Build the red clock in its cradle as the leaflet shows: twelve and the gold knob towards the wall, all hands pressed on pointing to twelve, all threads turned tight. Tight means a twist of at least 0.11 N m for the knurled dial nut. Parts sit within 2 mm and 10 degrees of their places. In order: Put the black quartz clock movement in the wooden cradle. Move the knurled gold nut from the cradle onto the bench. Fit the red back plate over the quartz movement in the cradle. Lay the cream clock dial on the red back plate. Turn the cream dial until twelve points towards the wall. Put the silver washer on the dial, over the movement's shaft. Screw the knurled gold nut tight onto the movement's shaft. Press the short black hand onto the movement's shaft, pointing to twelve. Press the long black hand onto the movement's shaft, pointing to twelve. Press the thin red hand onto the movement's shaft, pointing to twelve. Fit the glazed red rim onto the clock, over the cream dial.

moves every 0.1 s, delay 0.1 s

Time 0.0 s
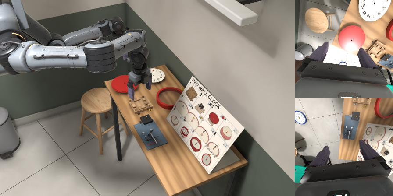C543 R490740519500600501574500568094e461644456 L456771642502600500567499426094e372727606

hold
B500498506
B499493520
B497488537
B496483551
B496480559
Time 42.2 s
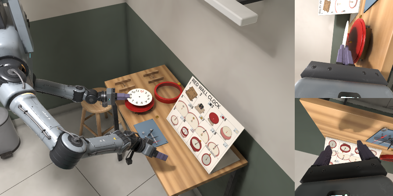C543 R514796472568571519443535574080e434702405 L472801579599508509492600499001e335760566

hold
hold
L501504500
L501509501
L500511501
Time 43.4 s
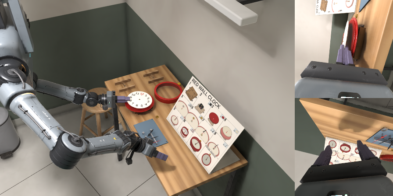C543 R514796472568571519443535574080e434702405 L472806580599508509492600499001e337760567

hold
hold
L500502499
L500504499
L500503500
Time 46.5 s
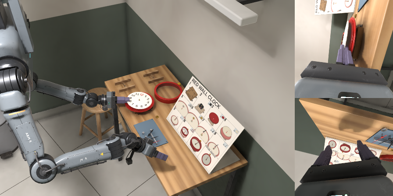C543 R514796472568571519442535574080e398747420 L472807580599508509492600499001e337760567

hold
hold
hold
hold
R487502500497501508500 L500500500500500500510
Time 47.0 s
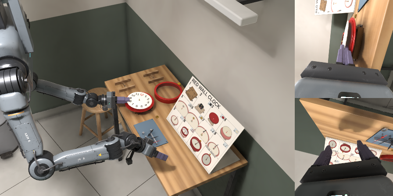C543 R514796472568571519443535574080e395751426 L472807580599508509492600499001e337760567

R473503499494501517500 L499500500500500500507
R464503499491502523500 L495500500
R459503498489502526500e508516556 L490500499
R464502498490501522500e505517573 L485500499
R471503499493501517500e505510569 L481503499500500501540
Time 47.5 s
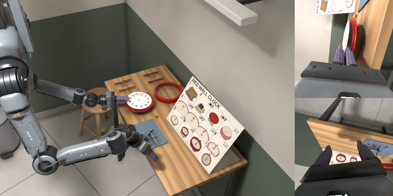C543 R500797472543590508435525572080e397755438 L470806579599508509492600499010e336760566

R483502499496501511500e505503544 L478499501500500502500
Re503499518 L475496503500499505500
L472490510501498510500
L471485518502497515500e463492498
R500500501 L468480526503496519500
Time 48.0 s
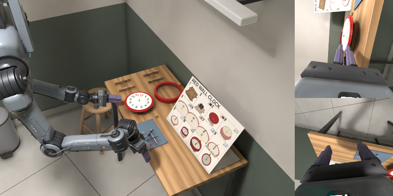C543 R492798471528596502432518571080e398757457 L457805581598517511483599500017e322758564

L465477529504495521500
L465477528504495521500
L468479526504495519500
L476483521503496515500
L484489514502497510500
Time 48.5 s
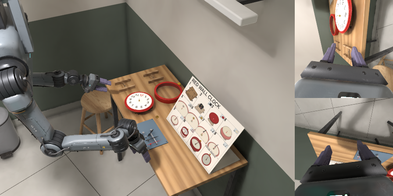C543 R492798471527596502432518571080e399758458 L439793596584550521448585504050e306752563

R500500500 L493495506501498505500
L498499502
hold
hold
hold
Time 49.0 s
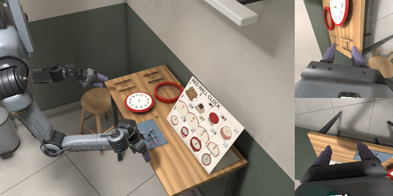C543 R492798471527596502432518571080e398758457 L435790600578557524440580503050e305752562

B500500505
B500500515
B500500527
B500500538
B500500548
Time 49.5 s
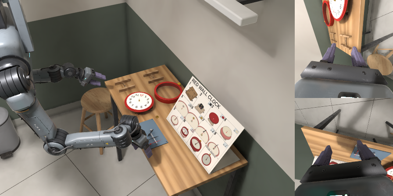C543 R494798480527596503428518567080e401758460 L430790605577557529440580500050e303752560

B500500557
B501500565
B501500571
B500500574
B500500575
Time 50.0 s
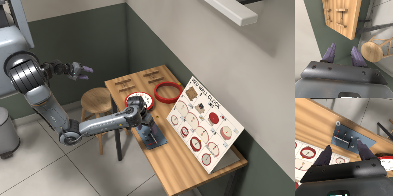C543 R499798516526596510414518548080e413758473 L407790622568557546442580486050e294752549

B500500576
B500500574
B500500570
B500500564
B500500555
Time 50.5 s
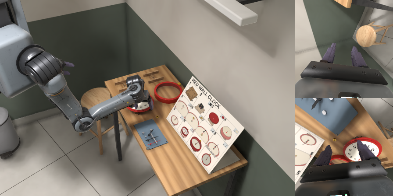C543 R493798558522596516404518522080e422758493 L375790634552557563448580470050e287752533

B501499547
B501499537
B500500525
B500501513
hold
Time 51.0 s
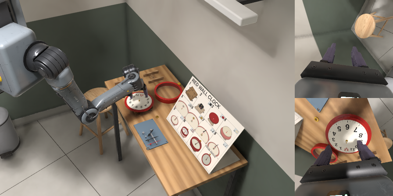C543 R486798578520596519402518508080e425758506 L358790637543557570453580463050e286752522

hold
hold
hold
hold
hold
hold
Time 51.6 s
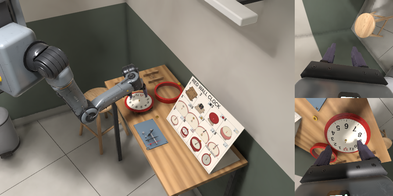C543 R486798579519596520402518508080e425758506 L358790637542557570453580463050e286752522

R502510502494500506500
R503519505487499512500e505490539
R502519508487499513500
R501516505489499511500
R501510501493500506500
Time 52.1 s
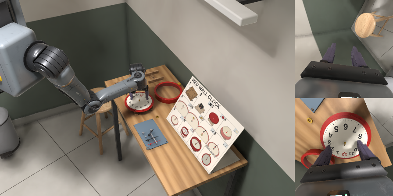C543 R487805581504600504400503506080e428754518 L358790637542557570453580463050e286752522

R500503500497500502500
hold
hold
hold
R498504500
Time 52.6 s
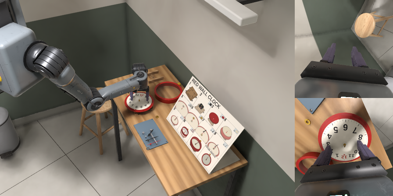C543 R487807581500600500400500505080e431752522 L358790637542557570453580463050e286752522

R496508500
R496509499
R499507499500501500500
R501504500500510500500
R500503500500520500500
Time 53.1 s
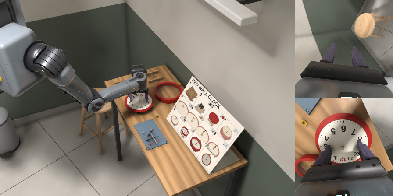C543 R486810581500600500400500508080e431752519 L358790637542557570453580463050e286752522

R499503500500530500500
R499503499500537500500
R499503499500539500500
R499503499500536500500
R498503499500528500500
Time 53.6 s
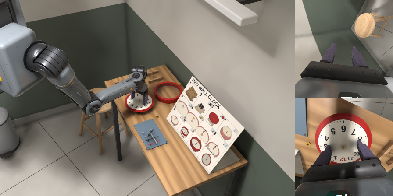C543 R486810581500600500423500564080e428754517 L358790637542557570453580463050e286752522

R498503499500519500500
R498503499500510500500
hold
hold
R499492499
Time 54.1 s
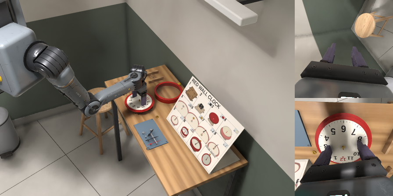C543 R486810581500600500440500580080e427755516 L358790637542557570453580463050e286752522

R499482499500499500460
R500481497501495500460
R502486493501489499460
R504494485503477497500
R505499478505465495460
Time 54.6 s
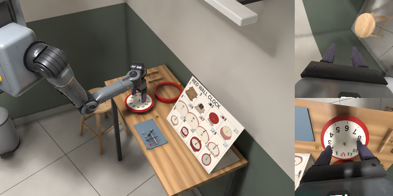C543 R486802579501600502430500571071e423755518 L358790637542557570453580463050e286752522

R506501473505458491463
R506500471505455488500e490506484
R507500470503454490500e490504491
R507500471501454492500e486502497
R506501471500454490500e484503494
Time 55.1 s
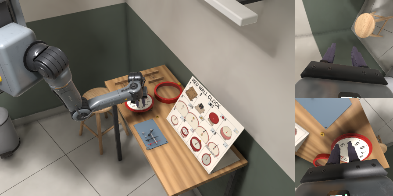C543 R489803563511598516401512498026e417758511 L358790637542557570453580463050e286752522

R506501470501454487500e484504489
R507501468501454485500e484504488
R508501467500460486500e485502495
R508503460498487496500e488498512
R508505453497515507500e495496522
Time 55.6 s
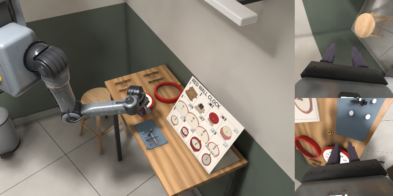C543 R493803545517595527435531431026e408759508 L358790637542557570453580463050e286751522

R508507448496533513500e502497515
R508507444494541514500e507500500
R508508442493544513500e510503487
R508508444493544511500
R507507450492540508500
